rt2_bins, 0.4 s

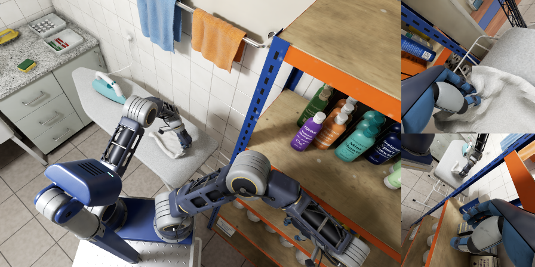R 167 -547 1249, 0 0 -100, 86 50 0, 37, tips 12 14 105, 18 64 105, 3 65 105, -11 64 102. L 621 -133 951, 0 0 -100, 63 78 0, 0, tips 13 -29 104, 17 -40 105, 4 -38 105, -11 -38 102. Camera -32 -202 2106, 54 -1 -84, 7 -100 6

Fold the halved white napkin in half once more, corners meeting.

0 128 128 128 128 128 128 137 128 128 128 128 128 128 128 128 128 128 128 128 149 153 157 128 128 128 255 128 128 128 128 128 128 128 128 128 128 128 128
